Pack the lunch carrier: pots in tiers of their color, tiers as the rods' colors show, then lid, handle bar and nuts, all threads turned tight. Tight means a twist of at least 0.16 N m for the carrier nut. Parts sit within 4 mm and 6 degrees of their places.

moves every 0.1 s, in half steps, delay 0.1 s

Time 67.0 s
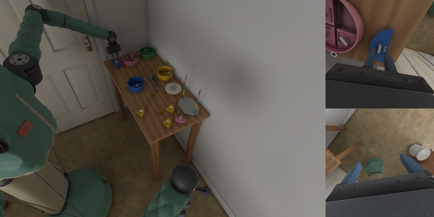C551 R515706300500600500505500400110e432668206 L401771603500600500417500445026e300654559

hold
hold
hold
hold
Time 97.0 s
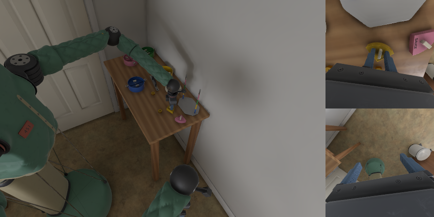C551 R515707300500600500505500400110e431668206 L519779474500600500509500400026e418674535

hold
hold
hold
hold
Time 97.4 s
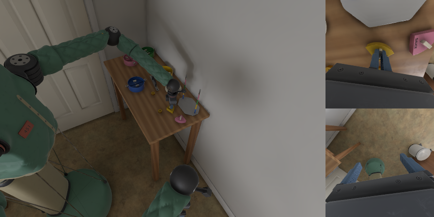C551 R515707300500600500505500400110e431668206 L519779474500600500509500400007e418674535

hold
L498484499
L499466502
L497444512500498500500e502482501
L495432529500492500500e492472509
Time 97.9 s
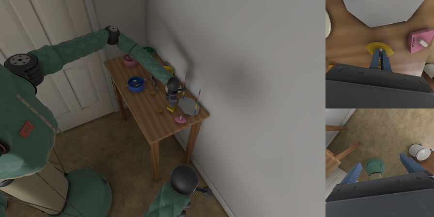C551 R515707300500600500505500400110e431668206 L519774474500600500509500400007e417672535

L493440563500478500500e478480517
L490458593500468500500e468486523
L490478610500462500500
L491490620500460500500
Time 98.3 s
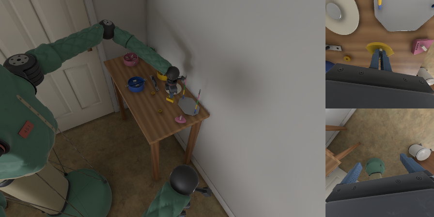C551 R515707300500600500505500400110e431668206 L518763490500600500527500404007e410666541

L489496619500460500500
L489496614501460498500e482502511
L489496614501460498500e483498509
L488496616500460500500e484504507
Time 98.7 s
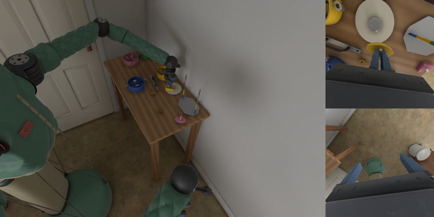C551 R515706300500600500505500400110e431668206 L516763516500600500555500417007e400666547

L487496615502462501500e491506504
L488494616502460501500e497508501
L490494612501460498500e505508499
L491496615501460498500e509512496
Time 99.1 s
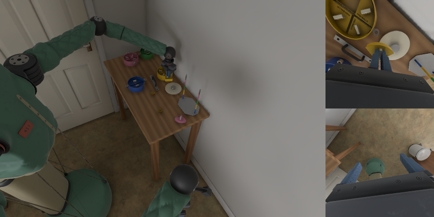C551 R515706300500600500505500400110e431668206 L514763542500600500578500437007e394666550

L489496614500462500500e511510493
L489496607502464501500e520510489
L489496595503470499500
L491498576503480499500
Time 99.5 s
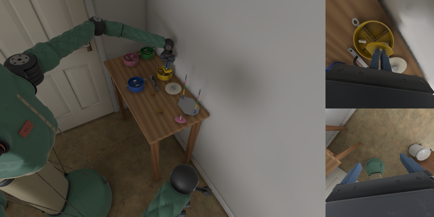C551 R515706300500600500505500400110e431668206 L513763567500600500592500462007e392666551

L494498550500488500500
L496498528
L496498511
hold
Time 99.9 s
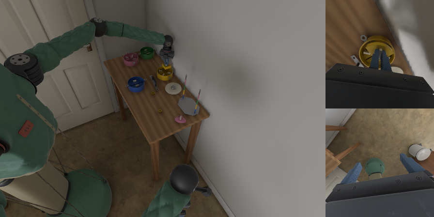C551 R515707300500600500505500400110e431668206 L512764577500600499595500469007e393668551

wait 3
L498494496
L499494495
hold
hold
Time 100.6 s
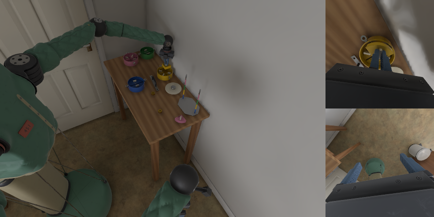C551 R515707300500600500505500400110e431668206 L512764577500600500595500469007e393668551

hold
L497500498501500498500
L495508497
L495516497
L499520497
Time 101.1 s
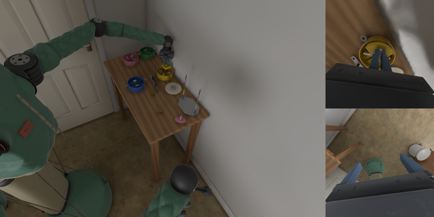C551 R515707300500600500505500400110e431668206 L511765577500600500595500468007e393669551

L499524497
L498530499
L498530499e533516480
L498526496
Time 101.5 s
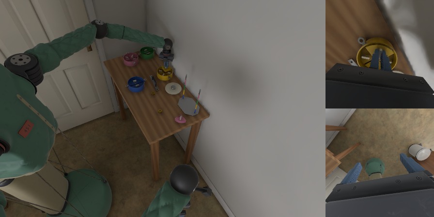C551 R515707300500600500505500400110e431668206 L512772577500600500595500468007e394672550

L497516498
L497510498
hold
hold
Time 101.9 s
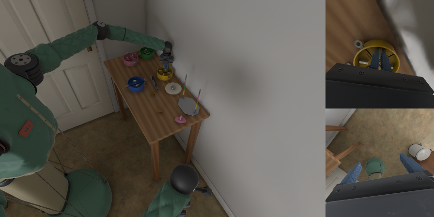C551 R515707300500600500505500400110e431668206 L512777577500600500595499469007e396673549

hold
L498496499502500501519
hold
L498496496
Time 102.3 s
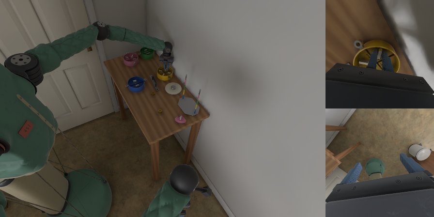C551 R515706300500600500505500400110e431668206 L512777577500600501595500468025e396673548

hold
L497488498
L497474498
L498462487
L497454468
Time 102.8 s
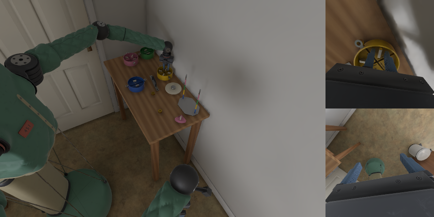C551 R515707300500600500505500400110e431668206 L512776577500600501595500468026e396672549

L496460442
L498478411500498500500
L498490388e510492494
L496494382500498500500e516494493
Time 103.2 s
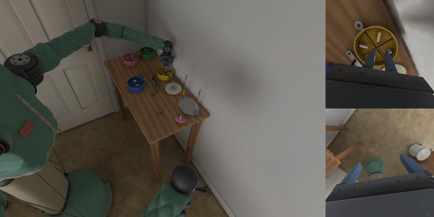C551 R515706300500600500505500400110e431668206 L512769565500600501595500469026e392669551

L498496379e525500489
L502498381498498499500e531508486
L505496380498498499500e536506482
L505496383500498500500e543506478
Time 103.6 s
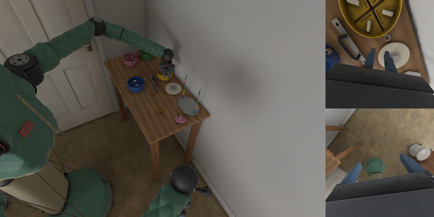C551 R515707300500600500505500400110e431668206 L512769539501600501595500470026e392667551

L510496379500498500500e555506472
L513498378e556510470
L518496381499498502500e562510464
L520496385499498502500e564512461
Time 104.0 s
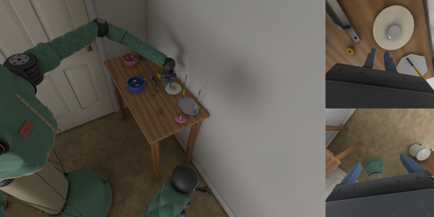C551 R515706300500600500505500400110e431668206 L514769513501600501596499472026e400667547

L527494382498498499500e573510454
L528498384500498500500e576514449
L534496386500498500500e582512441
L537496388500498500500
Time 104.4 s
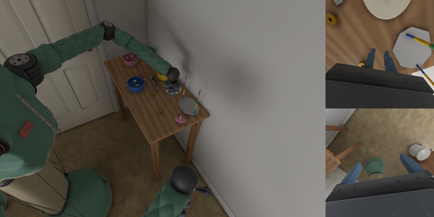C551 R515707300500600500505500400110e431668206 L520769487500600501596500473026e412668540

L540496391500498500500
L539498393e578518429
L535500400498498499500e573516429
L531500414e563516435
